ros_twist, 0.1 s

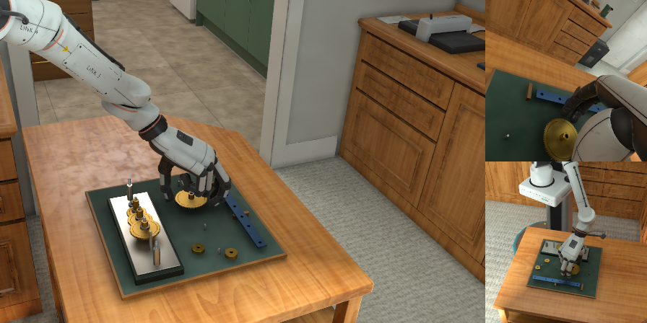R 526 514 47, 1 0 -100, 100 -10 1, 82, tips 22 15 177, 34 118 178, 9 118 178, -14 57 93, -30 55 84. Base. Camera 506 -515 792, 11 84 -53, 99 -9 7

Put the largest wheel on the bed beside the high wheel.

twist: {linear: {x: 0.000, y: 0.000, z: 0.000}, angular: {x: 0.00, y: 0.00, z: 0.00}}
gripper: {position: 0.061}
thumb: {thumb_x: 0.000, thumb_y: 0.000, thumb_z: 0.000}
index: {index_x: 0.000, index_y: 0.000, index_z: 0.000}
middle: {middle_x: 0.000, middle_y: 0.000, middle_z: 0.000}
ring: {ring_x: 0.000, ring_y: 0.000, ring_z: 0.000}
little: {little_x: 0.000, little_y: 0.000, little_z: 0.000}
cmd_vel: {linear: {x: 0.000, y: 0.000}, angular: {z: 0.00}}
